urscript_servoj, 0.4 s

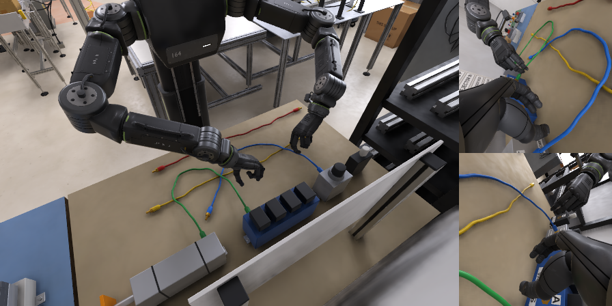R joints 77 35 -100 89 85 -31 -38, 564 -51 916, 33 -1 -94, 9 100 2, 38, tips 13 14 104, 20 65 106, 5 65 105, -8 34 56, -18 33 50. L joints 68 50 -84 89 104 -43 -71, 561 160 933, 33 -4 -94, 0 100 -5, 26, tips 12 -20 104, 20 -58 105, 5 -58 105, -8 -34 55, -18 -33 50. Torso joints 783. Base. Camera 875 -282 1505, -57 31 -77, 51 86 -4
servoj([1.3446, 0.6090, -1.7421, 1.5555, 1.4851, -0.5389, -0.6708]) # right
rq_move(134) # right
set_thumb([0.013, 0.014, 0.104]) # right
set_index([0.020, 0.065, 0.106]) # right
set_middle([0.005, 0.065, 0.105]) # right
set_ring([-0.008, 0.034, 0.056]) # right
set_little([-0.018, 0.033, 0.050]) # right
servoj([1.1912, 0.8666, -1.4700, 1.5532, 1.8199, -0.7426, -1.2380]) # left
rq_move(174) # left
set_thumb([0.012, -0.020, 0.104]) # left
set_index([0.020, -0.058, 0.105]) # left
set_middle([0.005, -0.058, 0.105]) # left
set_ring([-0.008, -0.034, 0.055]) # left
set_little([-0.018, -0.033, 0.050]) # left
set_torso([0.783])
set_base([0.000, 0.000, 0.0000])

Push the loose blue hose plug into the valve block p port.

servoj([1.3238, 0.6872, -1.7310, 1.7987, 1.0444, -0.6055, -0.1020]) # right
rq_move(172) # right
set_thumb([0.013, 0.021, 0.104]) # right
set_index([0.020, 0.058, 0.105]) # right
set_middle([0.005, 0.059, 0.105]) # right
set_ring([-0.008, 0.033, 0.056]) # right
set_little([-0.018, 0.033, 0.049]) # right
servoj([1.1953, 0.8940, -1.4566, 1.5645, 1.8369, -0.7625, -1.2542]) # left
set_thumb([0.013, -0.020, 0.104]) # left
set_index([0.020, -0.059, 0.105]) # left
set_base([0.000, 0.000, -0.0002])
